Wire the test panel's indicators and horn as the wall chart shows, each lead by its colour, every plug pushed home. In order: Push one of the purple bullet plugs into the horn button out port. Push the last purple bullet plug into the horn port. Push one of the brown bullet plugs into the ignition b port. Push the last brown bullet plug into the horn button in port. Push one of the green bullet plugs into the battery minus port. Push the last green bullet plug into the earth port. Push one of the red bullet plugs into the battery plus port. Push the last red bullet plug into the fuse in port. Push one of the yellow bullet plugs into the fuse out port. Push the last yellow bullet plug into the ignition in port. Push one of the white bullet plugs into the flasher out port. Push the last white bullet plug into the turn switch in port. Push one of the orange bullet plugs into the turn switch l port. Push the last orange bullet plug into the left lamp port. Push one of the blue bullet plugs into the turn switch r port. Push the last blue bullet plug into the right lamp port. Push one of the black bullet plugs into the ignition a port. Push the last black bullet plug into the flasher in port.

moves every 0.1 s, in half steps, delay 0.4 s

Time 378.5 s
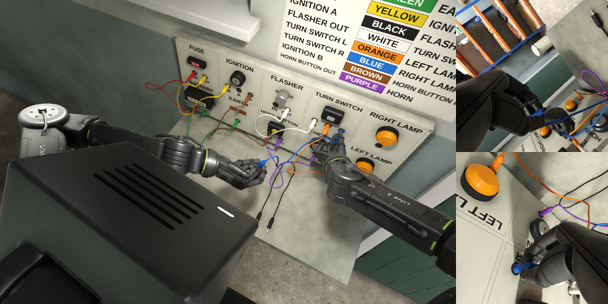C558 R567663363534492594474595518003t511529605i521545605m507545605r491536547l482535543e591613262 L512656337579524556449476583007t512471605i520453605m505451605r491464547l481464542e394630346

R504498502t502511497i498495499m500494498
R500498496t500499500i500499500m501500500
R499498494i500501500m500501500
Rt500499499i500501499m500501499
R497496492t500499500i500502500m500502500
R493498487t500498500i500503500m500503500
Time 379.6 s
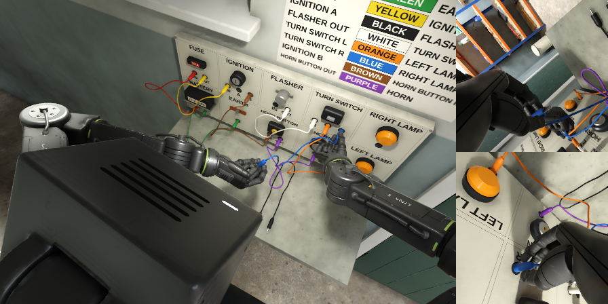C558 R566662362535492593474595518010t510527605i521549605m506549606r491536547l482535543e592613261 L512656338579524556449476583007t512471605i520453605m505451605r491464547l481464542e394630346

R438490435471518559500r500500502l501499502 L496524496501504506500
R447490453470518567500 L498520498499504506500
R453490464468520569500r500500502l500500501e503470492 L498522496499506508500e505494506
R455490468466520571500r500500501l500500501 L498520496499506508500e507484509
R455488472466520571500 L498520496499506508500
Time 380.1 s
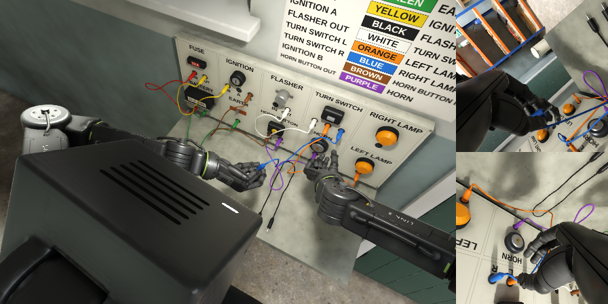C558 R556662346540507591458590512022t512522604i520557605m505556605r491535553l482533548e594612254 L512659337580525555451475584007t512471605i520453605m505451605r491464547l481464542e394631346

R455490474466520571500r500499501 L498520496499506506500
R456490476466520571500 L498520496499506506500
R458490478466520571500 L500520496501506508500t500486495
R458492480466520571500 L500520496501506508500
R458494484466520571500 L500520496499508508500
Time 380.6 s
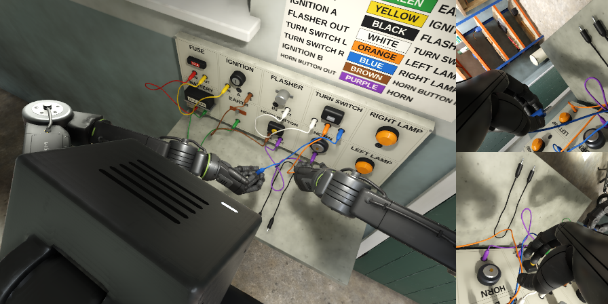C558 R547662339540544581424564503022t512522604i520557605m505556605r492534555l482532550e595607252 L511664337581530551455474585007t512471605i520453605m505451605r491464547l481464542e395629347

R459496486468522571500 L498520496499508508500
R461496490469522573500 L498522496499506508500
R463498489468522571500 L498522496499506506500
R461498491468520571500 L497522494499506506500
R461500493468520569500 L498522496501506506500
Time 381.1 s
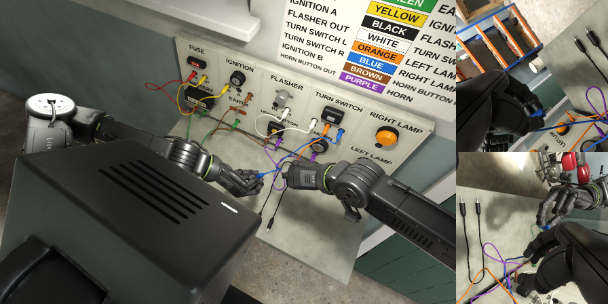C558 R537661333516580558401515506022t512522604i520557605m505556605r492533556l482532550e595607250 L511669336581534547461472588007t512471605i520453605m505451605r491464547l481464542e397626349

R458504498470518565500e494558501 L498522496
R452508500475516558500e492552505 L498520496500502504500
R450510505482512542500 L498516496
R455508508 L498510496
R468506507
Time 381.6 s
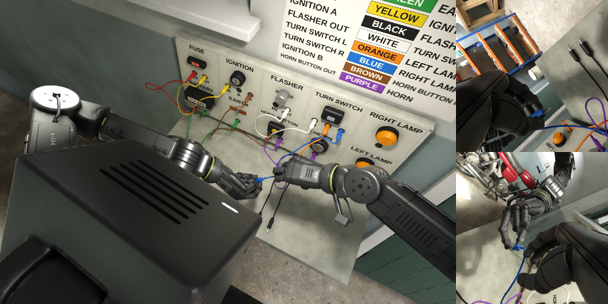C558 R528662331479590538408469524022t512522604i520557605m505556605r492533556l482532550e596616248 L511674336582538543467471590007t511471605i520453605m505451605r491464547l481464542e400623351

hold
R494500499500500502500
hold
hold
Lt502486495
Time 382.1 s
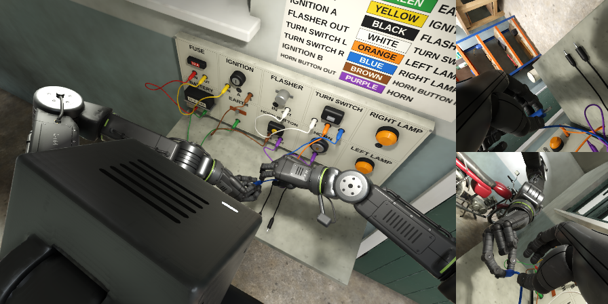C558 R518663332461587531419452534022t512522604i520557605m505556605r492533556l482532550e594623251 L511677336581539543468470590007t511471605i520453605m505451605r491464547l481464542e401623351

hold
R498500498
R496508498504502500500
R492516501506504501500
R488526503512506505500
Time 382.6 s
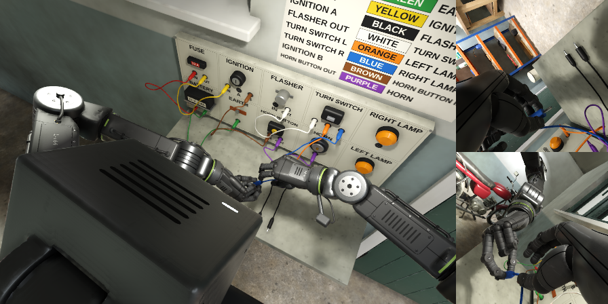C558 R518663332460587531420451534022t512522604i520557605m505556605r492533556l482532550e594624251 L511677335581540543468470590007t512471605i520453605m505451605r491464547l481464542e401623351

R486534505515508507500
R485538507513506507500
R483536510508504503500
R485528507
R488520505
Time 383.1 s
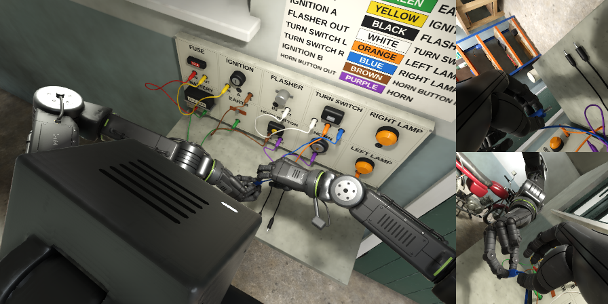C558 R517666333460585535421448533022t512522604i520557605m505556605r492533556l482532550e593626251 L511677335581540543468470590007t512471605i520453605m505451605r491464547l481464542e401623351

R494510503
hold
hold
Rt500503500i500498500m500497500
Rt500505500i500496500m500495500
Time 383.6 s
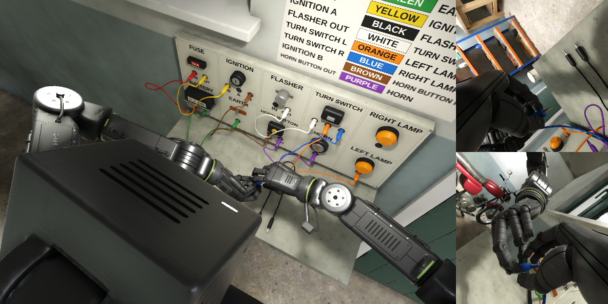C558 R514672335459582540423445533022t512522604i520557605m505556605r492533556l482532550e591634251 L511677336581540543468470590007t512471605i520453605m505451605r491464547l481464542e401623351

R498500498i500496500m500495500
Rt500505500i500495500m500495500
Rt500505500i500495500m500495500
Rt501505500i500495500m500495500
Rt501506500i500495500m500494500
Rt501507499i500495500m500498499
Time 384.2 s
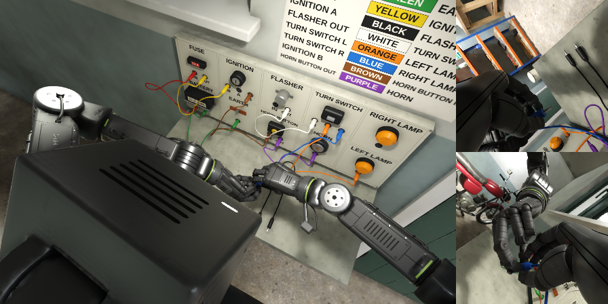C558 R514673335459582540423445533015t512526605i520553605m505552605r492533556l482532550e591634252 L511677335581540543468470590007t512471605i520453605m505451605r491464547l481464542e401623351

Rt501503499i499495500m500500499
Rt501508498i499498499m500496498
Rt502512496i498497498m499493497r500500498l500501499
Rt502513496i499497498l501500498
Ri499496498r500500497l501501498
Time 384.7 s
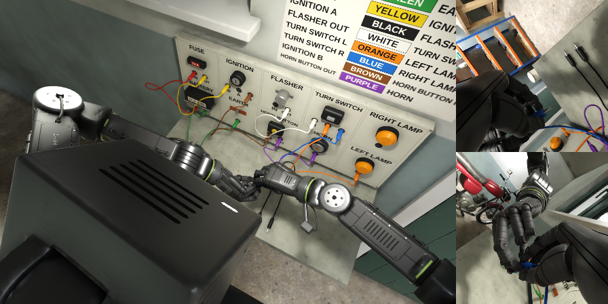C558 R514673335459582540423445533006t512528606i521547606m506547606r492533556l482532550e591634252 L511677335581540543468470590007t512472605i520453605m505452604r491464547l481464542e401623351

Rt502513496l501501498
Rt502514496i499495498r500500498l501500498
Rt503515495i499494498m500493497r500500498l500500498
Rr500500498l500500498
Ri498494498r500500498l500500498
Rr500500498
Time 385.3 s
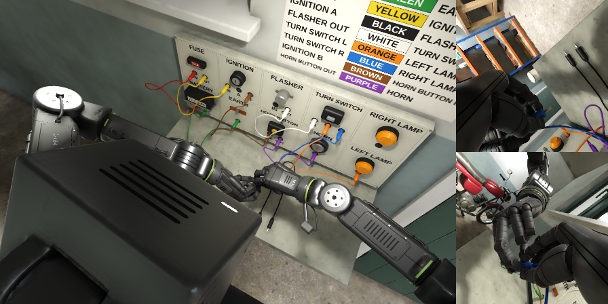C558 R514673335459582540423445533004t511530605i520547605m505546605r492534553l482533547e591635252 L511677335581539543468470590007t512472605i520453605m505452604r491464547l481464542e401623351

Rr500500498l500501498
hold
Rt501508498i499497499m500496499l500500499
Rt501500500i501500500m500499500r500500501l500499501 Lt503485496i499508497m500504499
Rt500499500i500501500m500501500
Rt500499500i500502500m500502500
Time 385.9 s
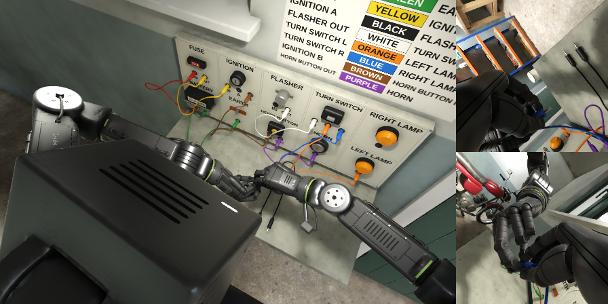C558 R514673335459582540423445533004t511530605i520547605m505546606r492533549l482534544e591634252 L511677335581539543468470590007t512472605i520453605m505452604r491464547l481464542e401623351

Rt500499500i500503500m500503500
Rt500498500i500503500m500503500
Rt501495499i500506500m500507499r500500502l500500501
Rr500500503l500500503
Rt502496499l501499503
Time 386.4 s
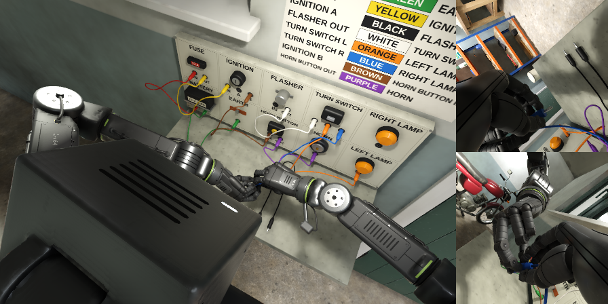C558 R514673335459582540423445533009t511527605i520548605m505548606r492533550l482533544e591634252 L511677335581539543468470590007t513472605i521453605m505451605r491464547l481464542e401623351

Rt501500500
Rr500500502l501499502
Rt500502500
Rt500506500i500495500m500495500r500501502l500501502
R498498498t500506500
Ri500494500m500495500
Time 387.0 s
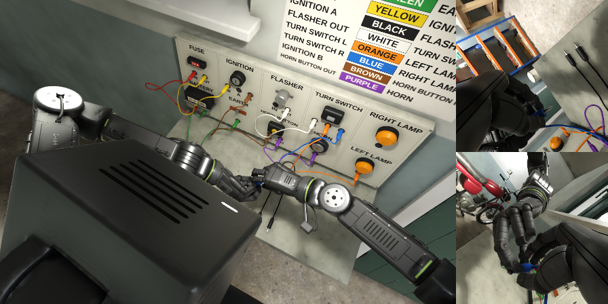C558 R514673335459582540423445533020t513522605i520555605m505555605r492533553l482532548e591635252 L511677335581539543468470590007t513472605i521453605m505451605r491464547l481464542e401623351

Rt500506500i500494500m500495500r500500501
Rt500507499i500494500m500495500
Rt501508499i500494500m500495500
Rt501509499i500495500m500499500
Rt501508498i499497499m500498499
Rt502513496i498496498m500496498r500500498l500500499
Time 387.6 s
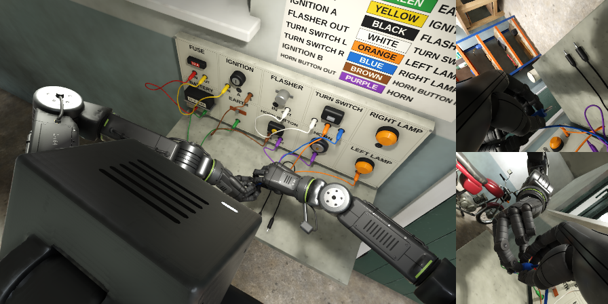C558 R514673335459582540423445533010t512526605i520548606m505549605r492534555l482533550e591634252 L511677335581539543468470590007t513472605i521453605m505452605r491464547l481464542e401623351

Rt503517494i498494497m500493496l500500498
R498500498t503515495i499496498m500494497r500500497
Rt503516495i499496498l501500498
Rt503515495i499497498m499495498r500500498l501500498
Rt503516494i499496497m499495497r500500498
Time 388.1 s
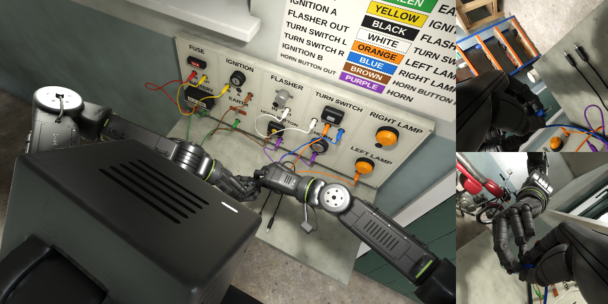C558 R514673335459582540423445533006t511528606i520544606m505547606r492534556l482533550e591634252 L511677336581540543468470590007t513472605i521453605m505452605r491464547l481464542e401623351

Rt503517494r500500498l500500498
Rr500500498l500500498
Ri498494497r500500498
hold
Rm500494497r500501498l500501499 Lt501488496i498506498m500503499
